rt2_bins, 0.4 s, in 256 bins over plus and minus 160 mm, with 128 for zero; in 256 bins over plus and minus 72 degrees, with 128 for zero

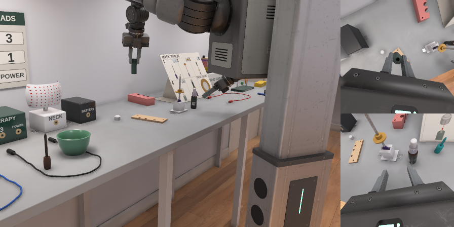R 585 -82 91, 44 64 -63, 80 -60 -4, 52. L 582 296 264, 30 -2 -95, -10 -99 -1, 23. Base. Camera -790 691 403, 89 -38 -26, -38 -92 4

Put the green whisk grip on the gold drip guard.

0 126 114 118 134 120 132 134 145 39 141 128 127 104 255 128 128 128
